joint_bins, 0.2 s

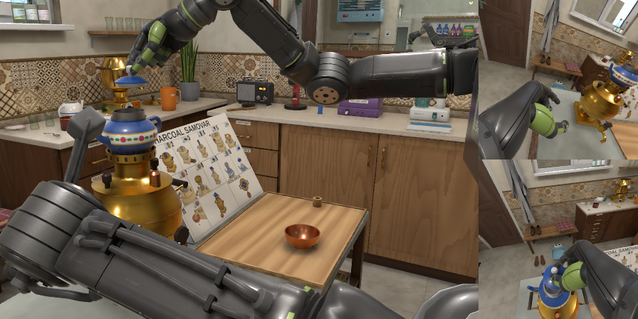R joints 81 5 -41 67 25 -86 87, 699 -19 1220, 37 52 -77, 80 -59 -1, 4, tips 15 33 124, 16 59 126, 6 45 63, -10 43 56, -22 42 51. L joints 44 57 -35 79 105 -48 20, 593 297 1034, 7 -81 -58, -100 -9 0, 24, tips 15 -20 124, 15 -74 125, 7 -44 74, -10 -40 66, -22 -39 59. Torso joints 461. Base. Camera 250 688 1279, 30 -91 -28, -95 -32 0

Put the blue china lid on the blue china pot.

122 125 125 126 123 134 131 0 128 128 128 128 128 128 128 128 128 128 128 128 128 128 128 128 128 128 128 128 128 129 65 128 128 128 128 128 128 128 128 128 128 128 128 128 128 128 128 128 128 128
